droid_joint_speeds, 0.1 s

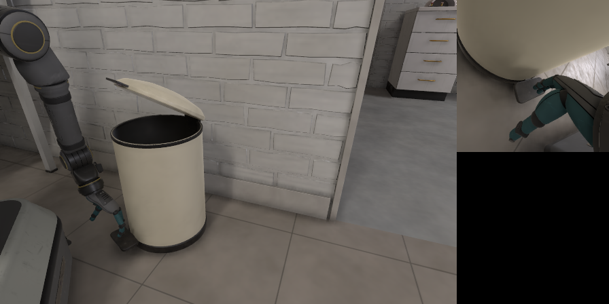R joints -39 90 8 82 105 -32 -29, 331 206 78, -26 10 -96, 72 -64 -26, 81, tips 13 -10 103, 18 89 104, 3 90 105. Torso joints 101. Camera 405 -489 599, 37 83 -43, 91 -41 0

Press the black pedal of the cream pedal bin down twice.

[-0.11, -0.51, 0.04, 0.60, -0.03, -0.02, 0.24, 0.00, 0.000, 0.000, 0.000, 0.000, 0.000, 0.000, 0.000, 0.000, 0.000, 0.001]
